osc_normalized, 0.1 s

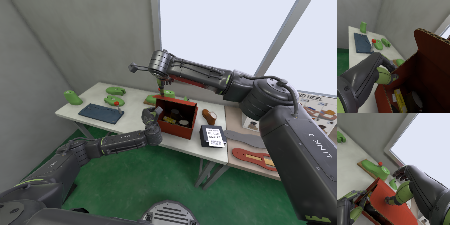R 581 104 296, 18 0 -98, 98 3 18, 70, tips 15 5 124, 21 90 126, 4 91 126, -13 91 122, -27 92 108. L 565 153 152, 86 -27 -44, -34 -94 -9, 0, tips 14 -38 125, 25 -51 125, 6 -50 124, -10 -43 56, -22 -42 51. Base. Camera 105 13 608, 70 10 -70, 14 -99 0

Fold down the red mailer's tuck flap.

[-0.010, -0.001, -0.030, 0.000, 0.000, 0.000, -0.57, 0.000, 0.000, 0.000, 0.000, 0.000, 0.000, 0.000, 0.000, 0.000, 0.000, 0.000, 0.000, 0.000, 0.000, 0.000, 0.000, 0.000, 0.000, 0.000, 0.000, 0.000, 1.00, 0.000, 0.000, 0.000, 0.000, 0.000, 0.000, 0.000, 0.000, 0.000, 0.000, 0.000, 0.000, 0.000, 0.000, 0.000, 0.000, 0.000, 0.000]
